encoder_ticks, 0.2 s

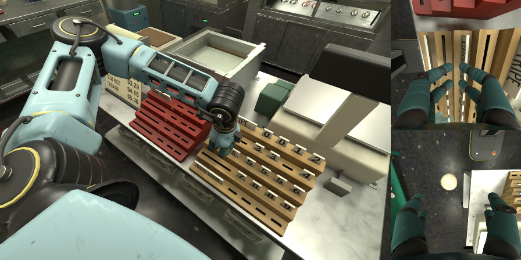R joints 10 117 2 106 -60 95 105, 375 -425 340, 0 0 -100, 0 100 0, 112, tips 19 -66 131, 19 66 131, -19 66 131, -19 -66 131. L joints 107 54 -116 128 -102 72 75, 416 178 138, 21 1 -98, 98 0 21, 10, tips 19 13 131, 19 -13 131, -19 -13 131, -19 13 131. Torso joints 803. Base. Head 39 50. Camera 113 48 599, 50 40 -77, 63 -78 0
2165,3383,2075,3250,1361,3127,3243,112,19,-66,131,19,66,131,-19,66,131,-19,-66,131,3266,2667,733,3504,891,2868,2901,10,19,13,131,19,-13,131,-19,-13,131,-19,13,131,803,0,0,2048,2491,2618

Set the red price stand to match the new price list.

2165,3383,2075,3249,1362,3128,3242,112,19,-66,131,19,66,131,-19,66,131,-19,-66,131,3227,2498,771,3469,895,2874,3039,10,19,14,131,19,-13,131,-19,-13,131,-19,13,131,803,0,0,2048,2491,2618
